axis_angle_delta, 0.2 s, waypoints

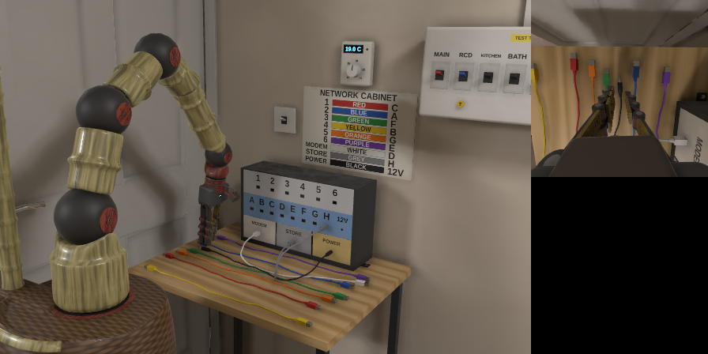R 600 106 55, 1 16 -99, 100 -3 0, 20. Camera -710 -880 678, 83 49 -25, 51 -86 1

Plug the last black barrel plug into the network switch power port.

position: 0.1 -0.1 -0.7; rotation: 0.34 -0.27 -0.90 0.1
